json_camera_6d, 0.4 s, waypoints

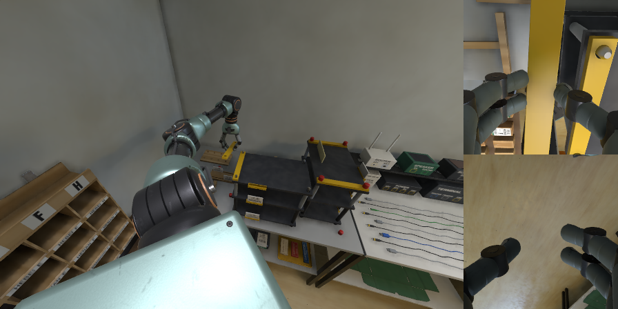R 288 752 261, 15 81 56, -22 -53 82, 36, tips 0 -27 145, 12 26 147, -12 26 147. L -6 -37 865, -2 83 56, 96 16 -21, 21, tips 0 20 145, 12 -18 147, -12 -19 146. Base. Head 65 40. Camera 1695, 0 -76 -64
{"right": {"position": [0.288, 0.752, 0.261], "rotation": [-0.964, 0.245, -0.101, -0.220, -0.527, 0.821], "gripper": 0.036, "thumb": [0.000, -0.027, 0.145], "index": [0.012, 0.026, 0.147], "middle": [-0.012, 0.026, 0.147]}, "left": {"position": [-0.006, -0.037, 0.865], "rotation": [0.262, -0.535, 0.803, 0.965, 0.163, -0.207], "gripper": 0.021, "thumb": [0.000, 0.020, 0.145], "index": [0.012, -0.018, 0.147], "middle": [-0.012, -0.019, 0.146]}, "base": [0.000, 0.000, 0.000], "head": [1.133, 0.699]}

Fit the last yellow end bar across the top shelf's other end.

{"right": {"position": [0.288, 0.752, 0.262], "rotation": [-0.964, 0.246, -0.101, -0.220, -0.528, 0.820], "gripper": 0.036, "thumb": [0.000, -0.027, 0.145], "index": [0.012, 0.026, 0.147], "middle": [-0.012, 0.026, 0.147]}, "left": {"position": [0.136, -0.040, 0.825], "rotation": [0.257, -0.629, 0.734, 0.966, 0.138, -0.220], "gripper": 0.007, "thumb": [0.000, 0.011, 0.142], "index": [0.012, -0.011, 0.144], "middle": [-0.012, -0.014, 0.145]}, "base": [0.000, 0.000, 0.000], "head": [1.133, 0.699]}
